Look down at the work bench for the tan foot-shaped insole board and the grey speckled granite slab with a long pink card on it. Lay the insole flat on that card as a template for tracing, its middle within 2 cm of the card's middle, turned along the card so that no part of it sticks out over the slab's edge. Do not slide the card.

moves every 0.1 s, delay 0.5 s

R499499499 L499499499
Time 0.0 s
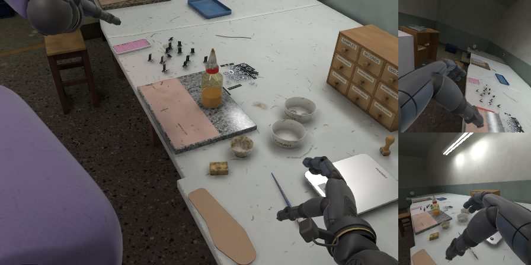C540 R543619354451558565557465574083t517489604i526592607m507592607e508651272 L447583448557553564575500434083t517511604i526408607m507408607e379537433

hold
L498500500499500499500
R499498500 L497501502497499499500
R499498500 L495503503496498498500e495501501
L493505504494498497500e492501500
L492508505492497496500e489502501
L490510506490496494500e487504502
L489512505488495493500e485505502
L488513504486495492500e483506502
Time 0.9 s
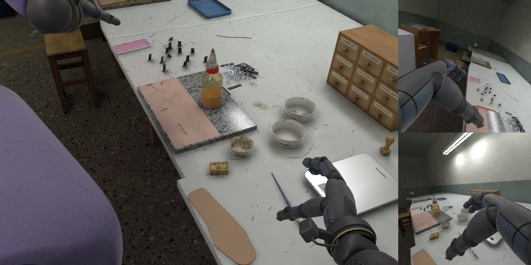C540 R543619354451558565557465574083t517489604i526592607m507592607e508651272 L446584449557554562576495435083t517511604i526408607m507408607e377538434

L489515504484495490500e481508502
L489516503483494488500e479510502
L489518501481493487500e477511501
L491519498479492485500e477513501
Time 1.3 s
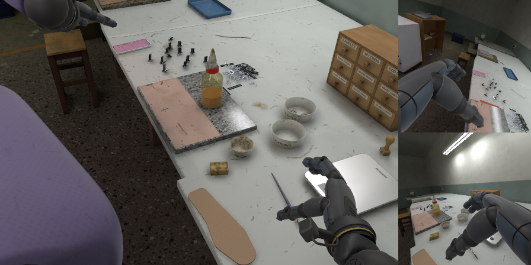C540 R543619354451558565557465574083t517489604i526592607m507592607e508651272 L442589451558558557578480441083t517511604i526408607m507408607e371539434

L494518495477491483500e476516502
L497517492475491480500e476519502
L500515490474490478500e475521501
L503512488472489476500e476523500
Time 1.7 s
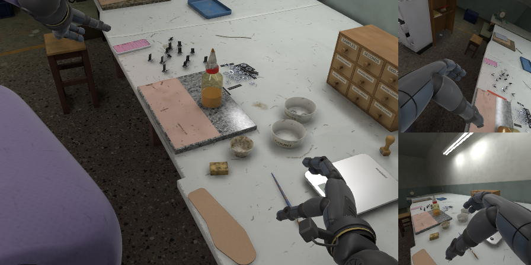C540 R543619354451558565557465574083t517489604i526592607m507592607e508651272 L438597452564561547577453457083t517511604i526408607m507408607e360543435

L508509487470489475500e478527501
L512503486469488473500e480530502
L515498486468487472500e482533502
L517493486467487471500e485536502
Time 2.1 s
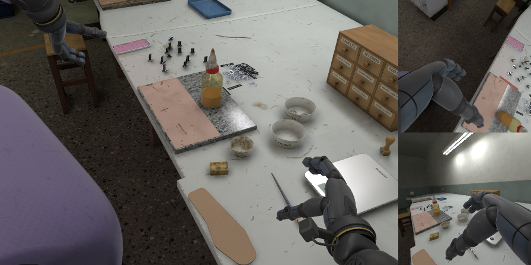C540 R542619354451558565557465574083t517489604i526592607m507592607e508651272 L437605449576556535562422491083t517511604i526408607m507408607e349552435

L519488488465487470500e489539502
L520482492463486470500e493538502
L520479496462486470500e497541502
R500499499 L519477499461486470500e500543501
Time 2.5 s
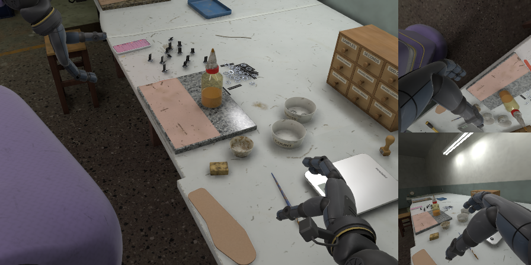C540 R542619354451558565557465574083t517489604i526592607m507592607e508651272 L443607443589536528523412541083t517511604i526408607m507408607e339565436

L517477503459487472500e506543503
L517477506458488473500e510544503
L517480509457489475500e518545504
L517486510457490478500
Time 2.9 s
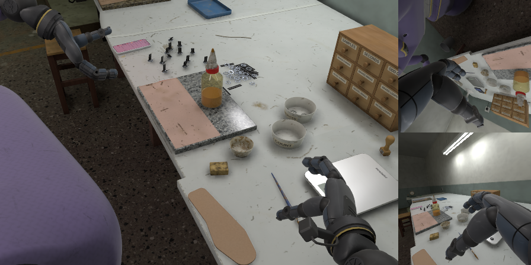C540 R543619354451558565557465574083t517489604i526592607m507592607e508651272 L453600440593512535476448582083t517511604i526408607m507408607e335583437

L520492511456491481500
L522497509456492483500
L525504505457493486500
L528510500458495490500e540529503
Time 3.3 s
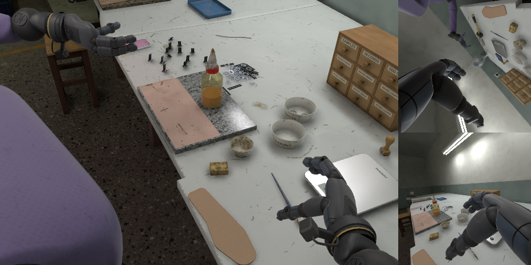C540 R543619354451559565557464574083t517489604i526592607m507592607e508651272 L461590443587502549452520585083t517511604i526408607m507408607e339601438

L531514494460496494500e542522503
L533517489463497497500e545520501
L533520483466498501500e546517500
L533522476468498504500e546512499
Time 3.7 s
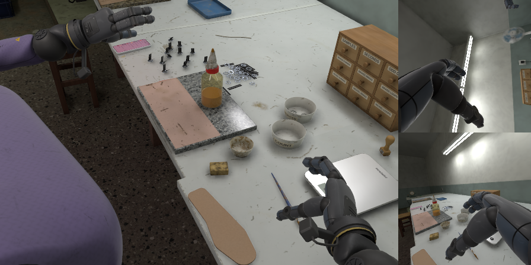C540 R543619354451558565557465574083t517489604i526592607m507592607e508651272 L471590447583517553456578544083t517511604i526408607m507408607e352618439

L532522470471499506500e546507498
L529521464475499508500e545503497
L526522461479500511500e544501496
L522520459482500512500e543498494
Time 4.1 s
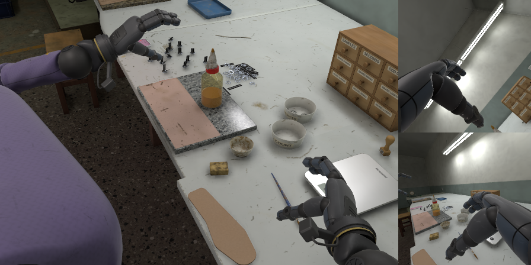C540 R543619354451558565557465574083t517489604i526592607m507592607e508651272 L486599442582541541459591492083t517511604i526408607m507408607e371626440

L517520459486500513500e540496493
L512518461490499514500e537494492
L508516464493499514500e534493491
L505514467495499513500e531493491
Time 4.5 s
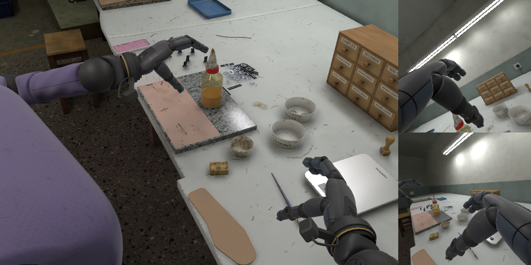C540 R543619354451558565557465574083t517489604i526592607m507592607e508651272 L499610426575563521449575458083t517511604i526408607m507408607e391628438

L502513470498499513500e529493491
L499511473500498512500e526493490
L497509476501498511500e523492490
L496508479501499511500e520492491
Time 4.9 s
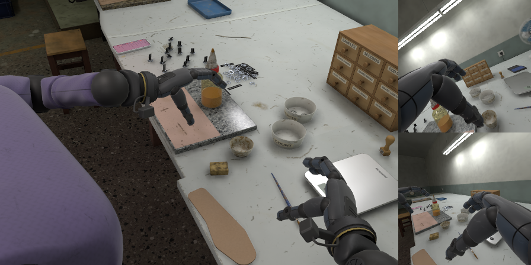C540 R543619354451558565557465574083t517489604i526592607m507592607e508651272 L505619409560580510436555446083t517511604i526408607m507408607e407626435

L496506482502499510500e518493491
L495504484503499508500e516494492
L494503486503499507500e514495493
L495503489502499506500e511495494
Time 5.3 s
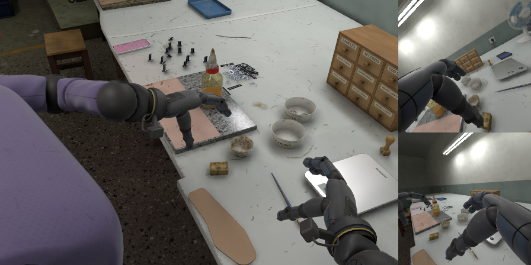C540 R543619354451558565557465574083t517489604i526592607m507592607e508651272 L505625397544589510428542444083t517511604i526408607m507408607e419623431

L496502491502499505500e509495495
L496501493502499504500
L496500495502499503500
L497499497
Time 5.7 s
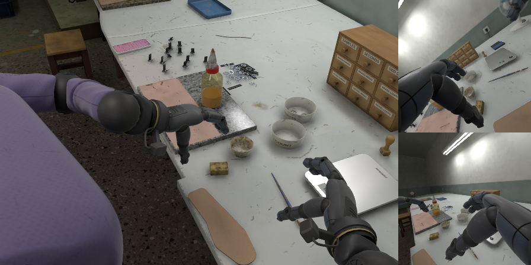C540 R543619354451558565557465574083t517489604i526592607m507592607e508651272 L503628390531594514424534444083t517511604i526408607m507408607e426620427

hold
hold
hold
hold
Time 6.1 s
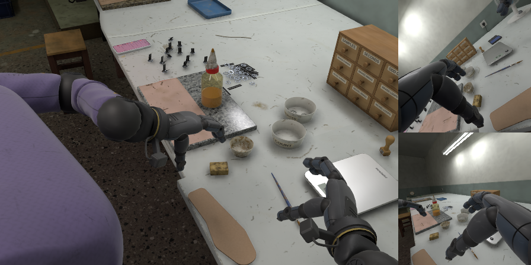C540 R543619354451558565557465574083t517489604i526592607m507592607e508651272 L501629387525595518423531444083t517511604i526408607m507408607e430618425

L498498500
hold
L498498500
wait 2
L505504497499500502500t500496501i500505500m500505500
L511511494497500504500
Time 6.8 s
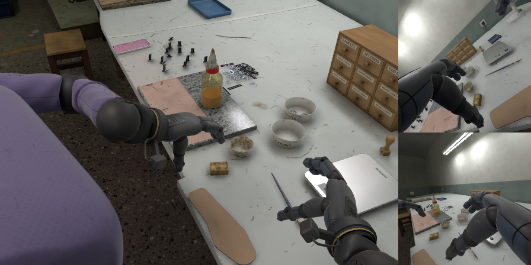C540 R543619354451558565557465574083t517489604i526592607m507592607e508651272 L501629386525595518423531444083t517511604i526408607m507408607e430618425

L515519491495500506500i500505500m500505500
L516526488494500508500t500495501i500505500m500505500
L515533485493501509500t500490502i500505501m500503501e508509484
L512537484493501509500t500497500i500503500m500503500
L507534487494500508500t500490501i500507500m500503500
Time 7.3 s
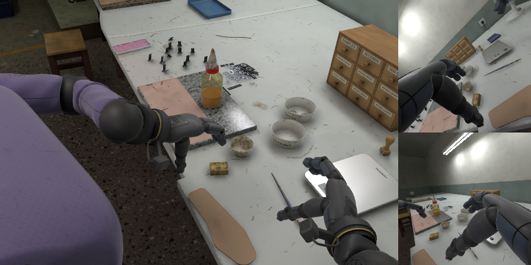C540 R543619354451558565557465574083t517489604i526592607m507592607e508651272 L504632385521597515422526443080t517507605i526412607m507412607e431619423

L503529490495500507500t500503499i500499499m500499499
L500521493496500505500i500499500m500499500
L499514496497500503500t500505499
L499506499
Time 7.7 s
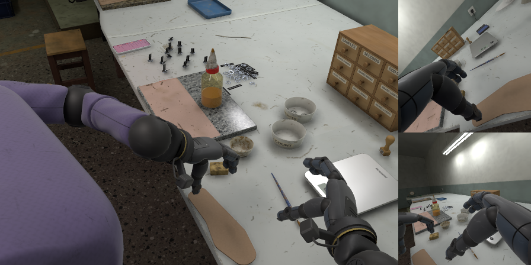C540 R543619354451558565557465574083t517489604i526592607m507592607e508651272 L510646379509599506419511442069t517501606i526416607m507416607e435624416

hold
hold
hold
L498500500
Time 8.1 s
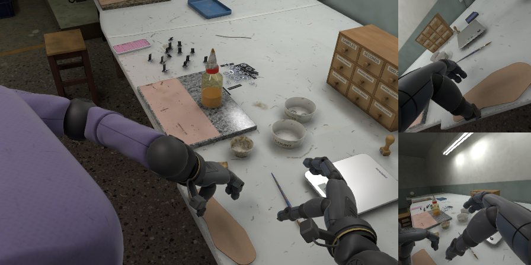C540 R543619354451558565557465574083t517489604i526592607m507592607e508651272 L511656375500600500419500442071t517503606i526416607m507416607e435628411

L498501499
L498503499
L498503499
L498503499
L498503499
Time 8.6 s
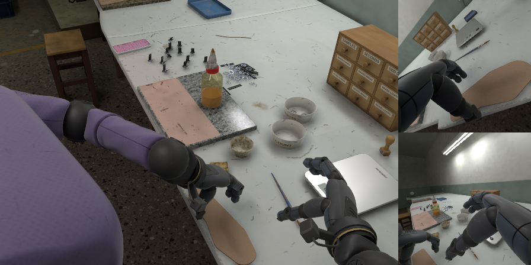C540 R543619354451558565557465574083t517489604i526592607m507592607e508651272 L510657375500600500419500442071t517503606i526416607m507416607e434628411

L498503499
L498503499
L498503499
L498504499
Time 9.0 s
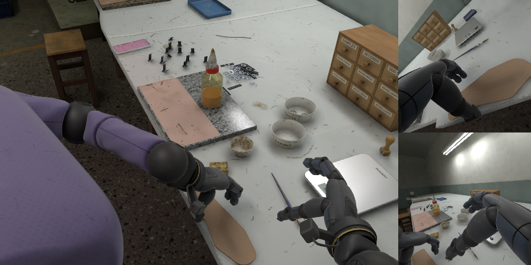C540 R543619354451558565557465574083t517489604i526592607m507592607e508651272 L510659375500600500419500442071t517503606i526416607m507416607e434629411

L498504499
L499503500
L499503500e500498501
L499504500
